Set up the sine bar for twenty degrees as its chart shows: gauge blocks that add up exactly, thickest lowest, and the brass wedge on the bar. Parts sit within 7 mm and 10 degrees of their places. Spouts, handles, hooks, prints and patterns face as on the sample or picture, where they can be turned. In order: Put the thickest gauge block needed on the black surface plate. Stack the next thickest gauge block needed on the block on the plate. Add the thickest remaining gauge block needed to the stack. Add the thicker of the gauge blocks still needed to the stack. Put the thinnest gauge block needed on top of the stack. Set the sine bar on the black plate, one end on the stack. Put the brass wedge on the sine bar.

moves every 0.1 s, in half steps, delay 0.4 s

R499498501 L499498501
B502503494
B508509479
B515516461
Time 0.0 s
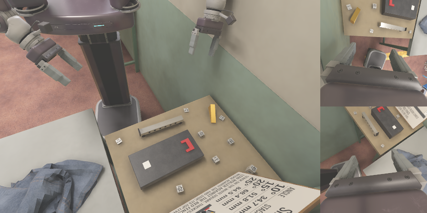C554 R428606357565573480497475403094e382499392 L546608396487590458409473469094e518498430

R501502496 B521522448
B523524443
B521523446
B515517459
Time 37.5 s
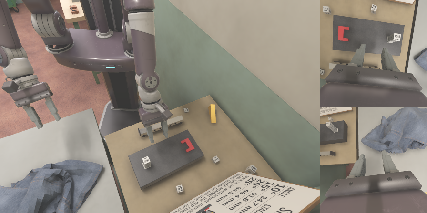C554 R411626319535574443414501449046e386530396 L507646322517590460408500462046e487536382

L555524589497506497500
L557522588491506497500
L557522591489506495500e511534569
L557522588486506495500e524524550
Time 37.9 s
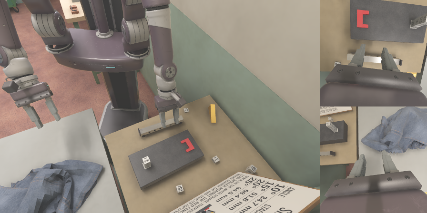C554 R411626319535574443414501449046e386530396 L518651341513592463406499466046e494538392

L555522584484506493500e538520539
L551518574486506495500e544518532
L542516563489504495500e546514527
L529510545493502496500e537510519
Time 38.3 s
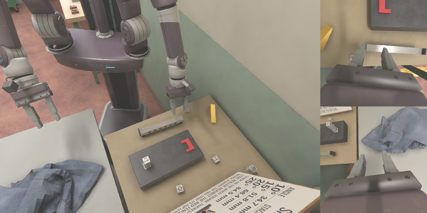C554 R410626319535574443414501449046e386530397 L529656359513588454404499471046e497545406

L518506528494502497500e524506512
L507502513e513504507
Le503500503
L499498501
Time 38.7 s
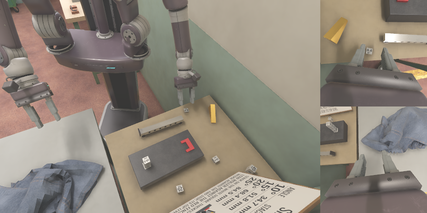C554 R411626319535574443414500449046e386530397 L538659372514583446403499474046e506548412

hold
L499500501
L499506499
L498512493e511510494
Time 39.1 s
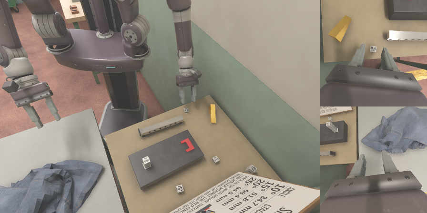C554 R411626319535574443414500449046e386530397 L539660373514582445403499475046e507548413

L498526490e522518485
L500536486e524530481
L501540484499500499500
L500538486
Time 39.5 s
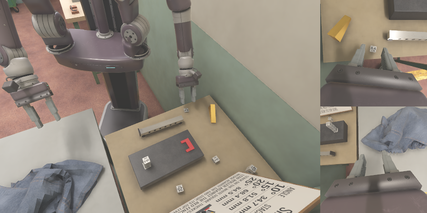C554 R411626319535574443414500449046e386530397 L539661373514582445403499475046e508550412

L500528492
L500518494
L500506497
hold
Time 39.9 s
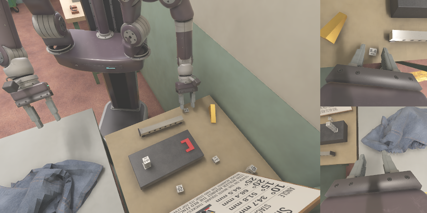C554 R411626319535574443414500449046e386530397 L539670369514582445403500475046e513557409

hold
L499498501500500500460
L499498501500500500460
L499498501500500500460
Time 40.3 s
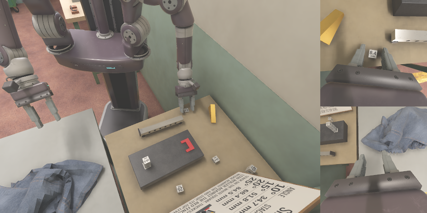C554 R411626319535574443414500449046e386530397 L540672368514582444403500475046e513559408

L499498501500500500479
hold
hold
hold
hold
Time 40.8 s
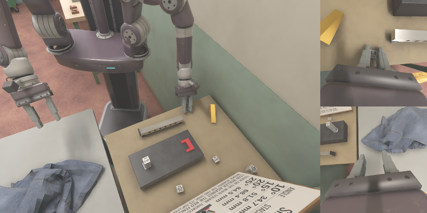C554 R411626319535574443414500449046e386530397 L540672368514582445403500475021e513559408

L497488503
L496474504
L490454499500498500500
L481442485503496500500e467448496
Re500500497 L465446458504494501500e466446472
L452456432507494504500
L443466418507494504500
L440468412507494504500
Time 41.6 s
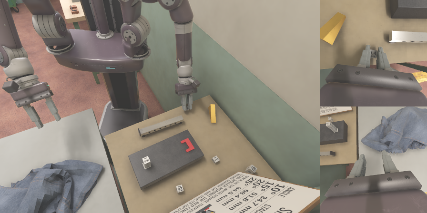C554 R411626319535574443414500449046e386530397 L538666368515582445404500474021e509551408

L440470412506494503500
L440470409504494501500
L440470409501494501500
L439470411500494503500
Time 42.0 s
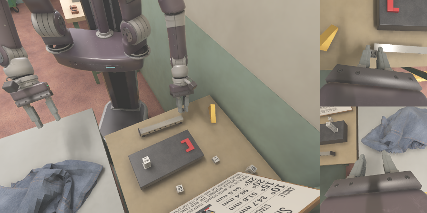C554 R411626319535574443414500449046e386530397 L529657354516586451405500469021e498544400

L439470411499494501500
L442470411496494499500e466516478
L440468409493492499500e468516472
L443468409490492499500e472514465
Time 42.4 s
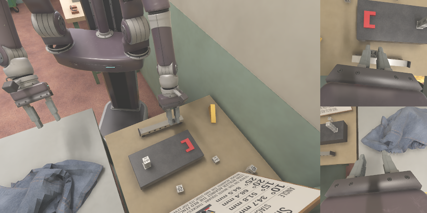C554 R411626319535574443414500449046e386530397 L517651335517588455407500464021e489543394

L445468411489494497500
L449470418490494496500
L456478430491496497500
L468488447493496499500
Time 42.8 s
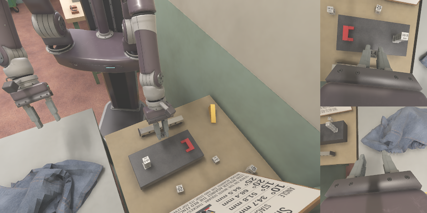C554 R411626319535574443414500449046e386530397 L505645316521586454409500459021e483546388

L482504469
L493514487496500499500
L499512499
hold
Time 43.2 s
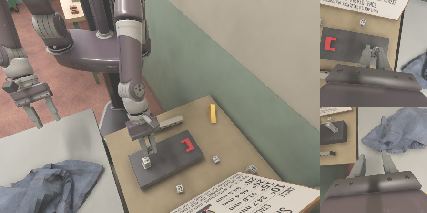C554 R410626319535574443414500449046e386530397 L495641299525583450410500455021e478550381

L500498503500500500500
hold
hold
L501502501
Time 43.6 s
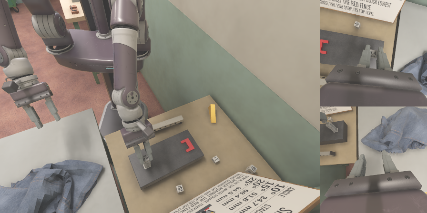C554 R411626319535574443414500449046e385530397 L494643296525582449411499455021e477553380

L503506503501500499500
L504512501
L503514503503500500500
L503514503
L501508504500500500525
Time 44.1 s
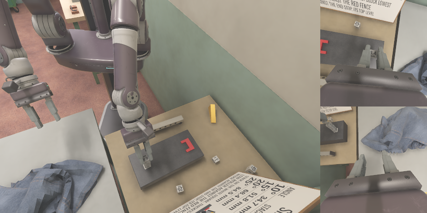C554 R410626319535574443414500449046e385530397 L494644296526582449411500455021e477553380

L500502503
hold
hold
hold
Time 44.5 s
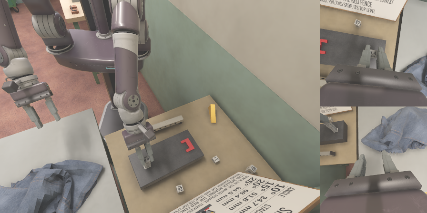C554 R410626319535574443414500449046e385530397 L495647296526583450411501455024e478555378

hold
L499488504
L497476509500502500500
L496460518500506500500
L498452526499514501500
L503468531499522501500
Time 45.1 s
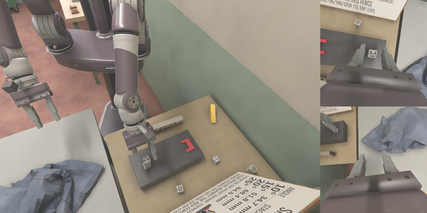C554 R411626319535574443414500449046e385530397 L495647297526583450411501455046e478555379

L509490534499530499500
L513506535499536499500
L513514535499538501500
L515516536499540501500
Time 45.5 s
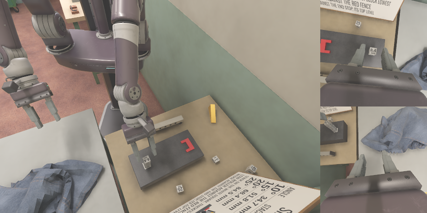C554 R410626319535574443414501449046e385530397 L494639300522582448408500461046e479547384

L515514539499540501500
L514514541499540501500
L512514542499540501500
L512516542499540501500
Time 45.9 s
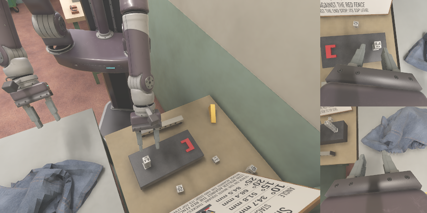C554 R410626319535574443414501449046e385531397 L497640307507582443401499487046e485540384

L512516542499538501500
L515514542499538501500
L515514542499540501500
L514514544499540501500
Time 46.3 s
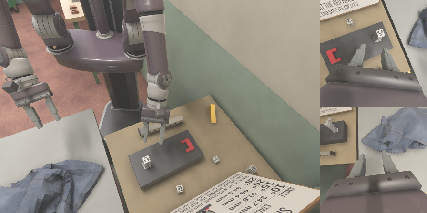C554 R411626319535574443414501449046e385530397 L499643316489581442401499516046e493539383

L514514544499538501500
L515514542497538500500
L515514542497540500500
L515514545499540501500
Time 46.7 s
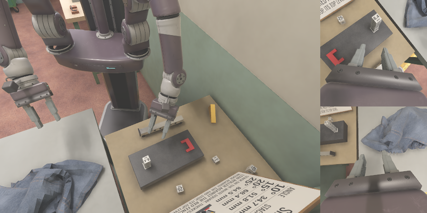C554 R411626319535574443414501449046e385530397 L502647324472580446410498544046e502541383

L514514544499538501500
L514514546499540501500
L515514545499540501500
L514512541499534501500
